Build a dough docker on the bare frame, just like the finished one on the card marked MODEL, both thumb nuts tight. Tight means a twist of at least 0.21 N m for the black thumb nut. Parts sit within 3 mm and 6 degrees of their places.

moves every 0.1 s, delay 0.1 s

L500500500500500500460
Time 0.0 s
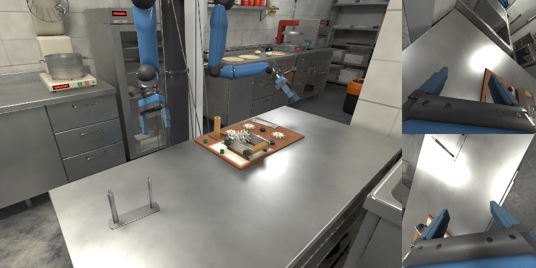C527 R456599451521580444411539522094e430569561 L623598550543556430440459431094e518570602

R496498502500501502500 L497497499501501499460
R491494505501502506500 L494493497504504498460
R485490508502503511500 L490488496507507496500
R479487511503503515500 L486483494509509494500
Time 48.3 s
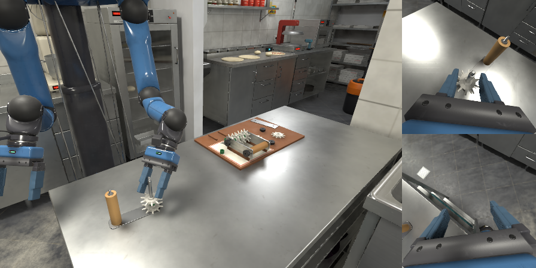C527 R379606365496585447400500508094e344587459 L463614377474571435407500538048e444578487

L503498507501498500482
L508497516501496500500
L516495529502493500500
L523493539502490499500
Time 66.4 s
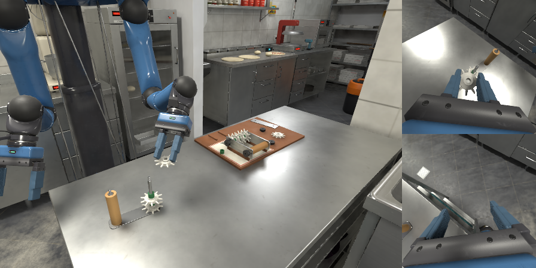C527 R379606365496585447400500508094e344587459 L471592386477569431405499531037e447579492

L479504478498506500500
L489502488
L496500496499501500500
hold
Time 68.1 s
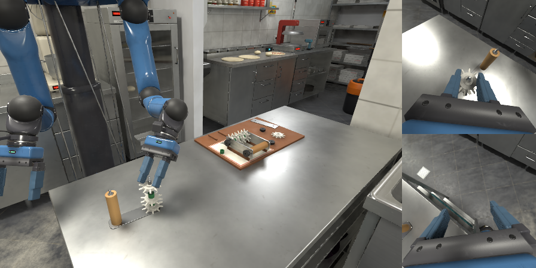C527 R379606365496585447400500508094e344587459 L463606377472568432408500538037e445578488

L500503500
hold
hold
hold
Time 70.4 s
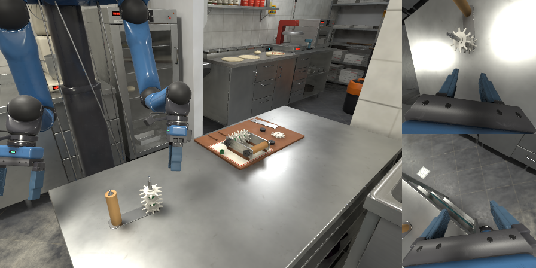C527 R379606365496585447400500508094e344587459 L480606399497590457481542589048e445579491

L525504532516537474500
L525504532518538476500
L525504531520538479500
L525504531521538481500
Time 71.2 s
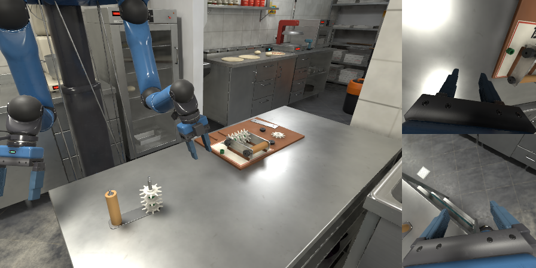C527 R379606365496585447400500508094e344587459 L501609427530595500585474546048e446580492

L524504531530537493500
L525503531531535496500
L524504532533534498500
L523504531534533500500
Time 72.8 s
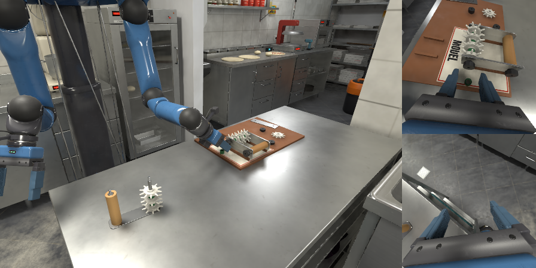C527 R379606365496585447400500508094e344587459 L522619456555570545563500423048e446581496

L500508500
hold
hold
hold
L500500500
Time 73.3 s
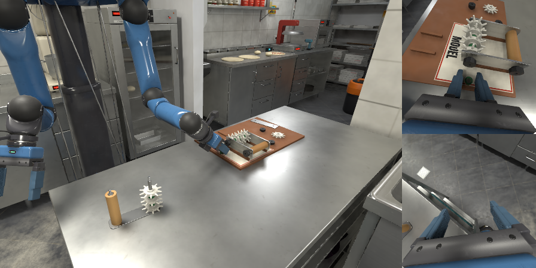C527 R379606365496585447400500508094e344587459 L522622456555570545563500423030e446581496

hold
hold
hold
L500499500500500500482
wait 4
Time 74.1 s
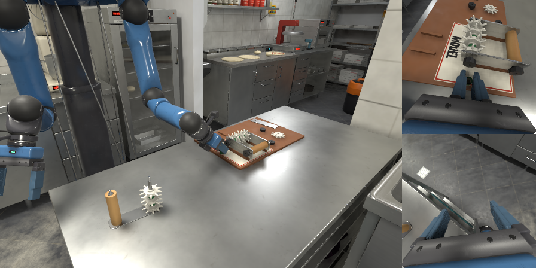C527 R379606365496585447400500508094e344587459 L522622456555570545563500423017e446581496

hold
L497497499500500500493
L493490495
L487483487500505502500
L480477477499514506500
L473476468498522509500
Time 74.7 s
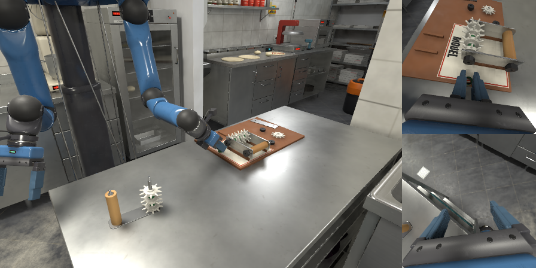C527 R379606365496585447400500508094e344587459 L519618453556571543561500421017e445581496

L470479464498525509500
L470482462498526508500
L470483460498527507500
L470485458498527505500
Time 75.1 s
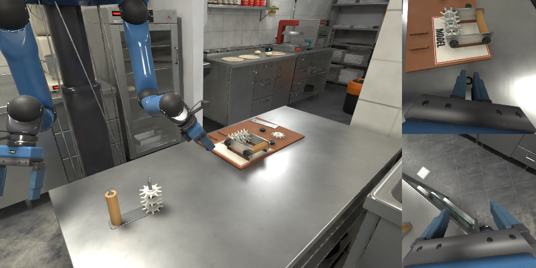C527 R379606365496585447400500508094e344587459 L507608437558579520528503404017e440582496

L470486457498527504500
L469486458497527502500
L469486458496528501500
L469487457497528500500
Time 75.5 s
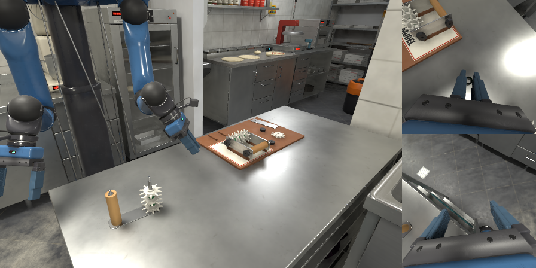C527 R379606365496585447400500508094e344587459 L494602418556583493486501401017e437581493

L469488457496527498500
L468489457496527497500
L468489457495527495500
L469490457495526494500
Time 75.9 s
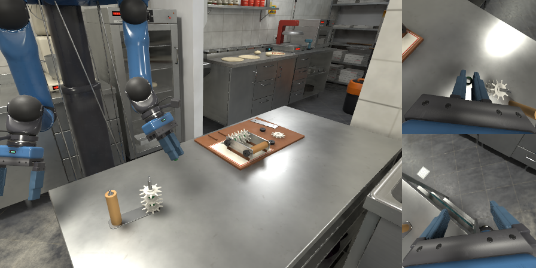C527 R379606365496585447400500508094e344587459 L480596399549580467446498416017e435581490

L469492458494525493500
L474497466495521494500
L484504478496515495500
L492506489497509497500
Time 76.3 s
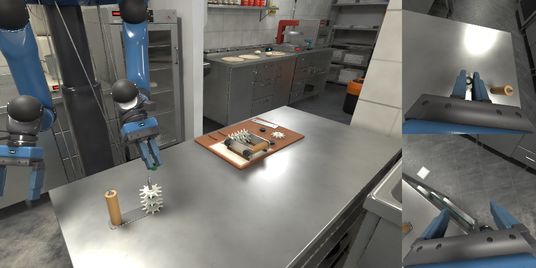C527 R379606365496585447400500508094e344587459 L467593381540573445420499441017e433579487

hold
hold
hold
hold
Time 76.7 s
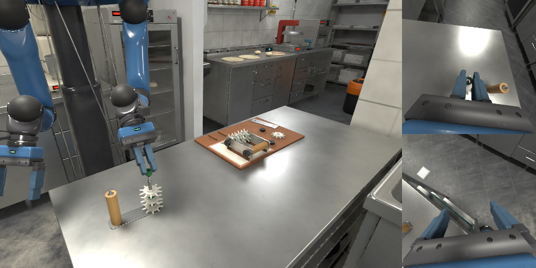C527 R379606365496585447400500508094e344587459 L465594378538570440415500447017e432580488

L500502499
L500504498
L500507498
L500510500
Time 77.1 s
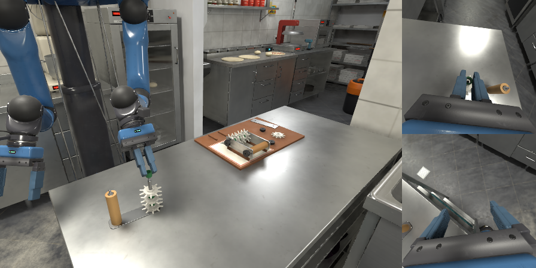C527 R379606365496585447400500508094e344587459 L465595377538570440415500447017e432580488

L500512501
L500512500
L500515500
L500519500
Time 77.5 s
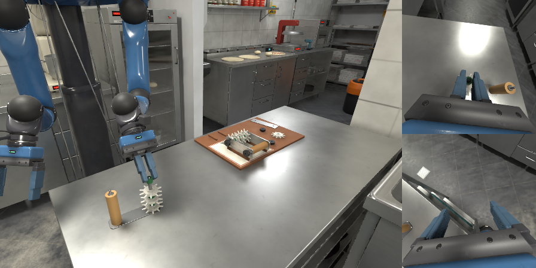C527 R379606365496585447400500508094e344587459 L465601377538570440415500447017e432580489

L500515501
L500508501
hold
hold
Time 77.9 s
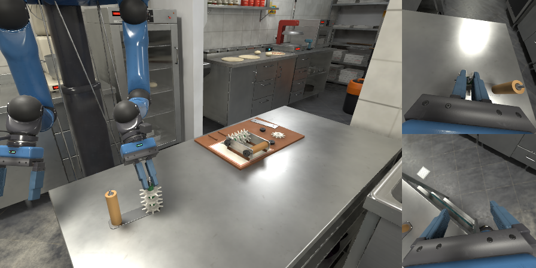C527 R379606365496585447400500508094e344587459 L465607377538570440415500447017e432581490

hold
L500501500500500500515
L500501500500500500511
hold
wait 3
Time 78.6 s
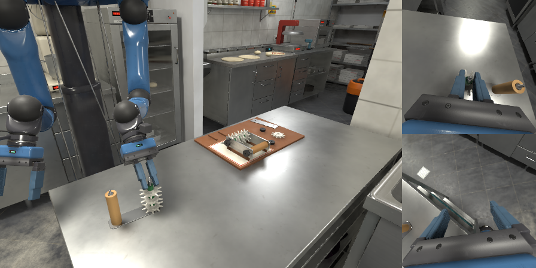C527 R379606365496585447400500508094e344587459 L465607377538570440415500447028e432581491

hold
hold
hold
L497493505500500500524
L494485512
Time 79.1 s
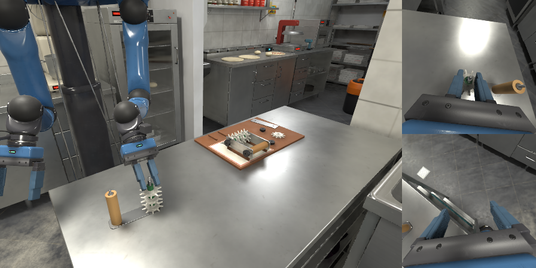C527 R379606365496585447400500508094e344587459 L465607378538570440415500447028e432581490

L491476522501499500500
L490468531501497501500
L496466539501493502500
L506470544503489502500
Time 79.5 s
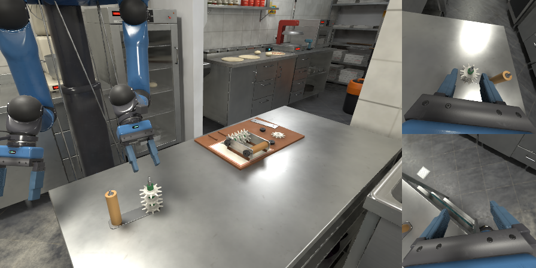C527 R379606365496585447400500508094e344587459 L461597386538571441416500445052e430583496

L518478545503487502500
L529485544503487502500
L536492543503487503500
L540496541502486502500
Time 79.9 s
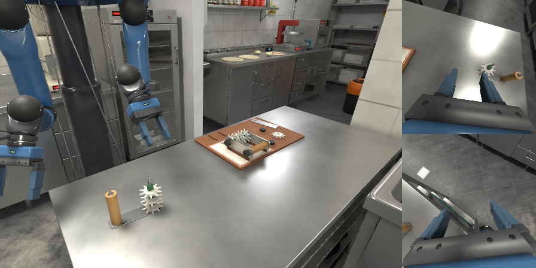C527 R379606365496585447400500508094e344587459 L470586408546574452429499430052e431585502

L542500539502486501500
L544503538502487501500
L545505537502487501500
L545505535502486500500
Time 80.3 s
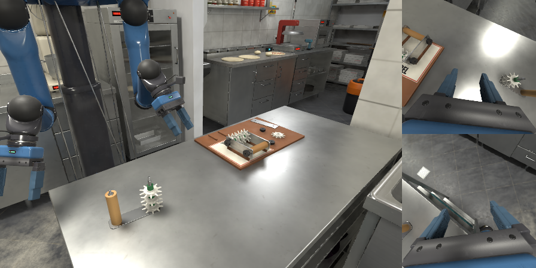C527 R379606365496585447400500508094e344587459 L488586426553577463444499417052e433586508

L546507533502486500500
L546508533502487500500
L547508533501487499500
L547509532501486499500
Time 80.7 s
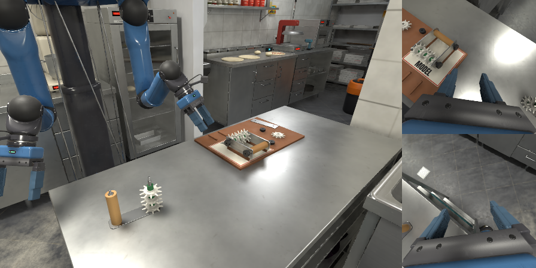C527 R379606365496585447400500508094e344587459 L508589441558578476461501408052e435586511

L547510531501486499500
L547510530501487498500
L548511531501487498500
L547511530501487498500
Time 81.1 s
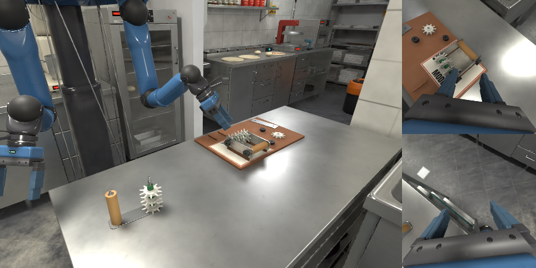C527 R379606365496585447400500508094e344587459 L528594455563577489481502402052e440586511

L547511529501486497500
L548511529500486497500
L548512529500487496500
L547512529500488496500
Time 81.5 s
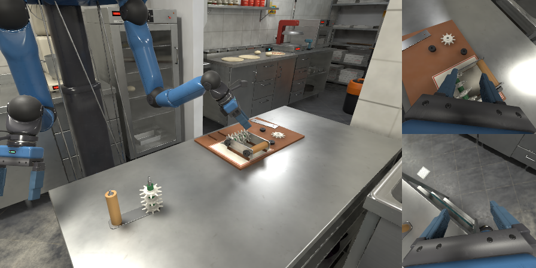C527 R379606365496585447400500508094e344587459 L549599469566575503501503400052e447584509

L547513529500487496500
L547513528500487496500
L547513528500487496500
L547514527500488495500
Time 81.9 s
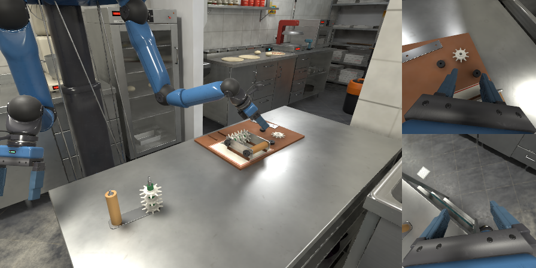C527 R379606365496585447400500508094e344587459 L569605482568571516521502402052e458581508

L546515526500488495500
L542515524500489495500
L530513517500492496500
L517511510500495497500
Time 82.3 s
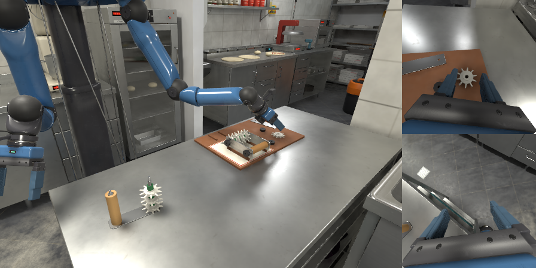C527 R379606365496585447400500508094e344587459 L588612493569567528537501407052e472574506

L508506504
L502501501500499499500
hold
hold
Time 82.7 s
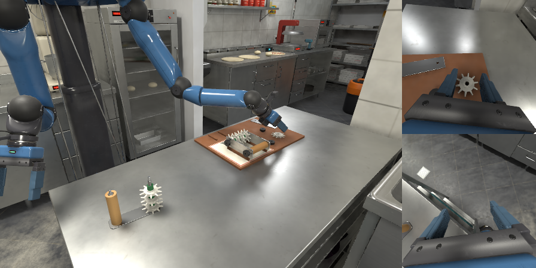C527 R379606365496585447400500508094e344587459 L591614495569565531541500409052e476571505

L500507500
L500514500
L500516500
L500513500
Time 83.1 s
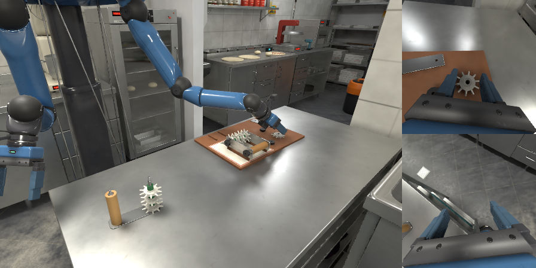C527 R379606365496585447400500508094e344587459 L591618495569565531541500409052e476571505

L499508500
hold
hold
hold
L500500500500500500480
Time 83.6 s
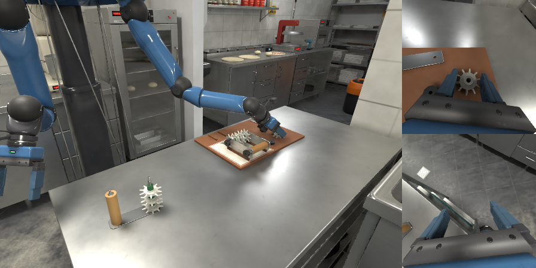C527 R379606365496585447400500508094e344587459 L590621495569565531541500409052e476571505

hold
hold
hold
hold
hold
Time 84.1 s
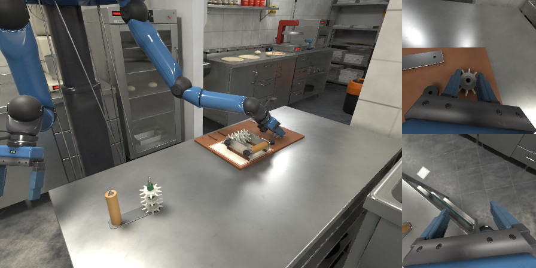C527 R379606365496585447400500508094e344587459 L590621494569565531541500409037e476571505

L497496499500500500493
L493489497
L485481493500501501500
L475472486500503501504
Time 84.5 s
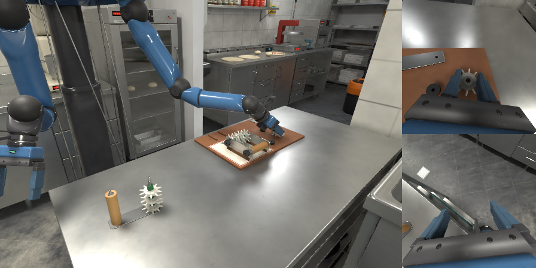C527 R379606365496585447400500508094e344587459 L588618494569566530540500408037e474572505

L467469480500506501500
L463471475500508502500
L461476471500510503500
L461480468500510503500
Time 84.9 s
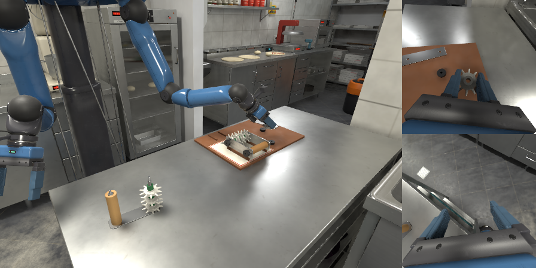C527 R379606365496585447400500508094e344587459 L574605484570567523531501405037e464578506

L460484466500510502500
L460487464500511502500
L460489464500511502500
L460490464499510502500
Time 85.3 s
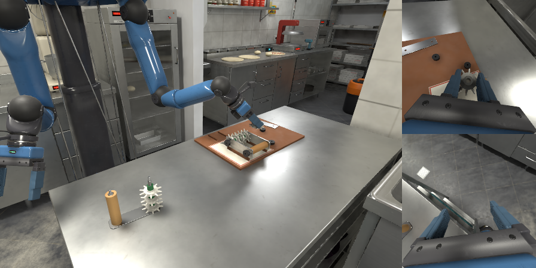C527 R379606365496585447400500508094e344587459 L556598468571569511515501401037e454582506

L459491463499510502500
L459492462500511501500
L459494462500511501500
L460494462499511501500
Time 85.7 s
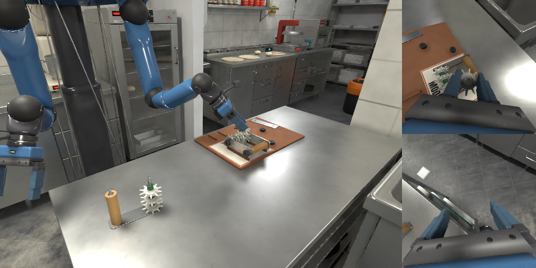C527 R379606365496585447400500508094e344587459 L539594451571571500499501400037e447583505

L460495462499511501500
L460495461500511501500
L459495461500511500500
L459496461499511500500
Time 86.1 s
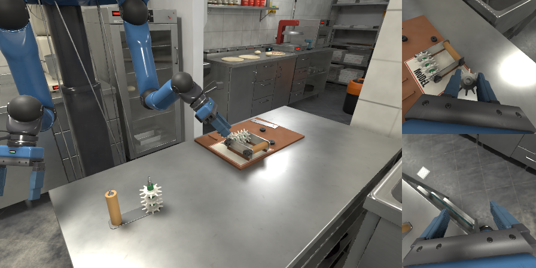C527 R379606365496585447400500508094e344587459 L521592434569571488483500402037e442584502

L460497462499511500500
L460497462499511500500
L460498461499511499500
L460498461499510499500
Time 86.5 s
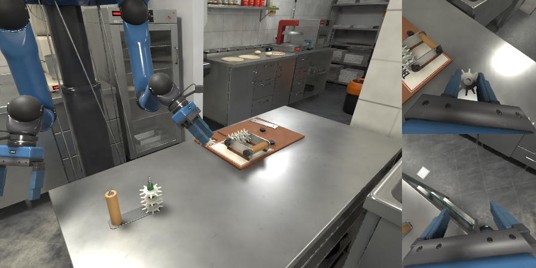C527 R379606365496585447400500508094e344587459 L503591417567571476467500406037e438583499

L459498461499510499500
L460498462499511499500
L460499462499511499500
L460500462499511499500
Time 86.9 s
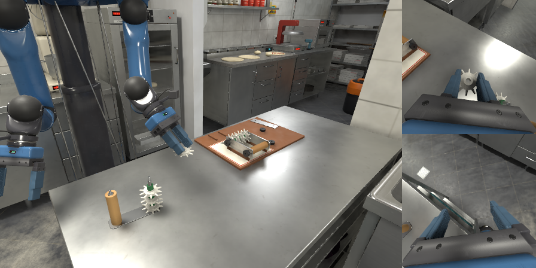C527 R379606365496585447400500508094e344587459 L488590401564569466454500411037e434582492

L461501462499511498500
L462503464499510498500
L468505470498508498500
L480508481498506499500
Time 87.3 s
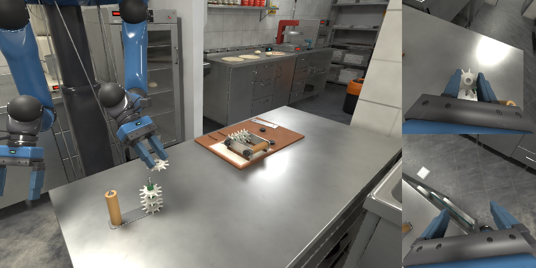C527 R379606365496585447400500508094e344587459 L469591382560566455439500421037e430579485

L490507491499504500500
L497503497500502500500
hold
hold
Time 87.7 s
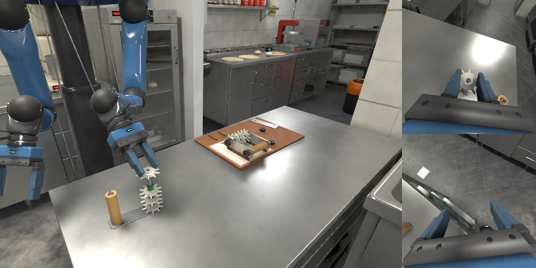C527 R379606365496585447400500508094e344587459 L465593378558566451436500424037e429578483

hold
L501501500
L501504499
L501507499
